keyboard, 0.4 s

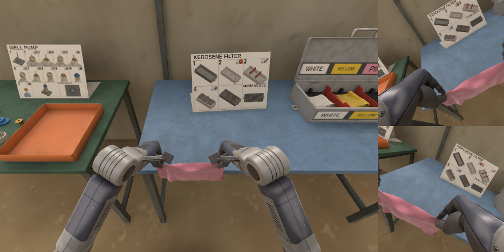R 106 505 322, -21 97 7, -1 -7 100, 0, tips 15 38 125, 17 52 126, 6 45 63, -10 43 56, -22 42 51. L -98 506 322, 21 98 6, 0 6 -100, 0, tips 14 -38 125, 16 -52 126, 6 -45 63, -10 -43 56, -22 -42 51. Base. Head 0 45. Camera 616, 0 71 71, 100 0 0

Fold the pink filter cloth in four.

R> a1 f36 w6 k2 L> f36 w6 k2
